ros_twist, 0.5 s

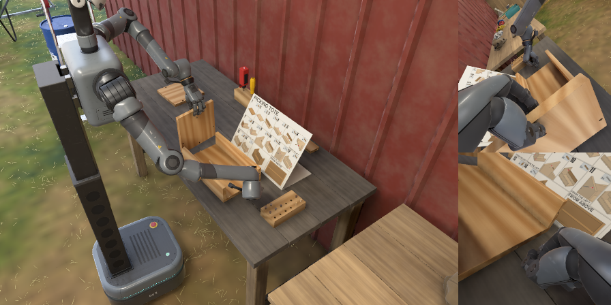R 501 -390 788, -13 20 -97, 84 54 0, 0, tips 38 63 102, 25 42 65, 6 40 65, -13 37 60. L 452 55 1016, 0 1 -100, -19 98 1, 11, tips 17 -33 123, 25 -61 124, 6 -60 124, -14 -60 121. Base. Camera -98 -1349 2048, 35 67 -66, 88 -48 -1

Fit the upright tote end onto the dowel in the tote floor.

right_twist: {linear: {x: 0.000, y: 0.000, z: 0.000}, angular: {x: 0.00, y: 0.00, z: 0.00}}
right_gripper: {position: 0.000}
right_thumb: {thumb_x: 0.000, thumb_y: 0.000, thumb_z: 0.000}
right_index: {index_x: 0.000, index_y: 0.000, index_z: 0.000}
right_middle: {middle_x: 0.000, middle_y: 0.000, middle_z: 0.000}
right_ring: {ring_x: 0.000, ring_y: 0.000, ring_z: 0.000}
left_twist: {linear: {x: -0.021, y: -0.008, z: -0.039}, angular: {x: 0.00, y: 0.00, z: -0.06}}
left_gripper: {position: 0.000}
left_thumb: {thumb_x: 0.000, thumb_y: 0.000, thumb_z: 0.000}
left_index: {index_x: 0.000, index_y: 0.000, index_z: 0.000}
left_middle: {middle_x: 0.000, middle_y: 0.000, middle_z: 0.000}
left_ring: {ring_x: 0.000, ring_y: 0.000, ring_z: 0.000}
cmd_vel: {linear: {x: 0.000, y: 0.000}, angular: {z: 0.000}}
